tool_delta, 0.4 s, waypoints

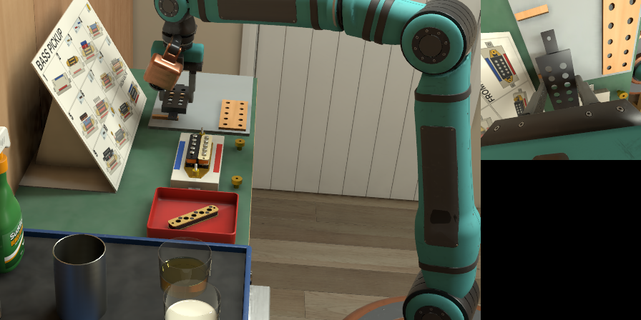R -92 785 1628, 0 100 1, 100 0 -4, 54. Camera 858, 3 50 86, 100 -7 0

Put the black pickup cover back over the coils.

R367551490500499500488
